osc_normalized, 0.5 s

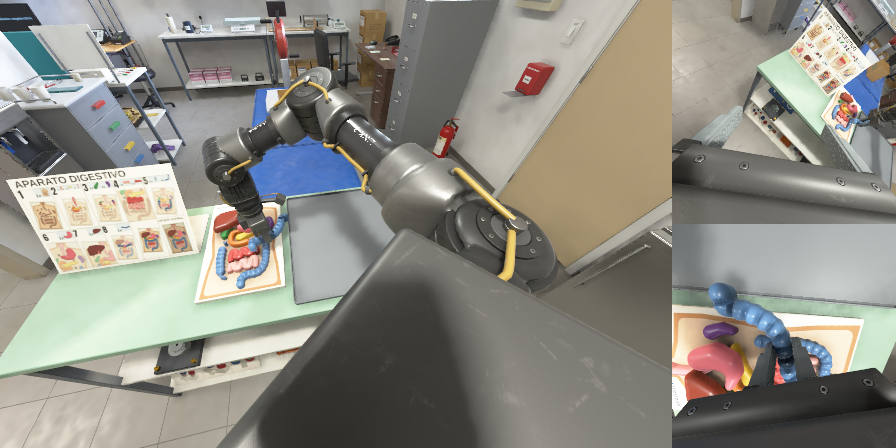R 551 -258 933, -4 -9 -99, -93 36 1, 23. L 376 431 1214, 72 -30 -63, -13 -95 29, 110. Base. Head -50 49. Camera 101 -61 1489, 42 -51 -75, -77 -64 0

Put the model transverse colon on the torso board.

[0.327, 0.226, 0.000, -0.003, 0.004, -0.576, 1.00, 0.000, 0.000, 0.000, 0.000, 0.000, 0.000, -1.00, 0.000, 0.000, 0.000, 0.000, 0.000]
